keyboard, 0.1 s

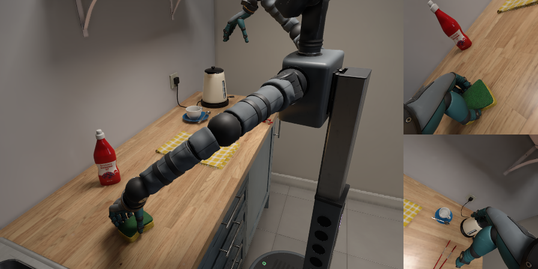R 154 206 1395, 0 100 0, -82 0 58, 96, tips 15 -12 123, 21 106 124, 4 106 125, -13 107 122, -28 104 102. L -234 617 632, 0 100 0, 68 0 -74, 43, tips 16 -15 125, 21 -74 126, 4 -73 126, -13 -70 122, -28 -69 109. Camera 639, -2 45 89, 100 4 0

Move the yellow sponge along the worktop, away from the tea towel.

L> x1 thumb 0 5 0 index 0 -5 0 middle 0 -5 0 ring 0 -6 0 little 0 -5 1
